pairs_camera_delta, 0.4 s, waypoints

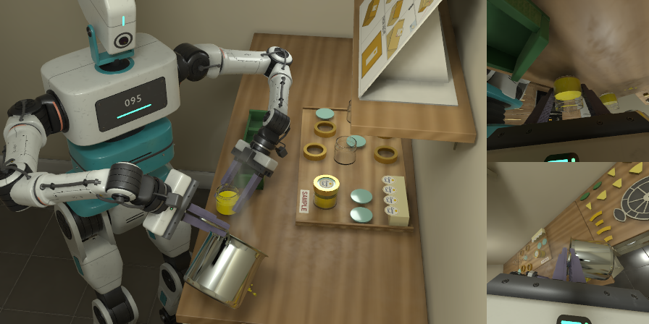R -48 140 1432, 68 40 62, -46 89 -7, 6. L -43 110 1894, -52 85 6, 67 45 -59, 66. Base. Camera 1290, -1 -79 -61

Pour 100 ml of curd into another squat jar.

R: position x=+0 y=-3 z=-2 rotation rx=+0.1 ry=+0.2 rz=-0.2 grip=-6 | L: position x=+0 y=+11 z=+9 rotation rx=+0.1 ry=+0.0 rz=-0.2 grip=+12 | base forward=+0 left=+0 turn_left=+0.0
